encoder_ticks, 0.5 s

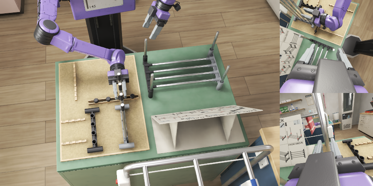R joints 102 12 57 97 -140 -103 154, 642 -22 160, 100 -10 -2, -10 -100 0, 29. L joints 130 67 81 119 -30 -91 -4, 426 163 304, 21 -46 -86, -98 -12 -17, 74. Torso joints 675. Base. Camera 1274 -91 1357, -46 12 -88, 23 97 1
3206,2180,2698,3157,454,871,3796,29,3530,2814,2965,3406,1711,1008,2006,74,675,0,0,2048

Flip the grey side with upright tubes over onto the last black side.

3201,2118,2648,2949,389,1072,3742,29,3530,2814,2965,3406,1711,1008,2007,74,675,0,0,2048
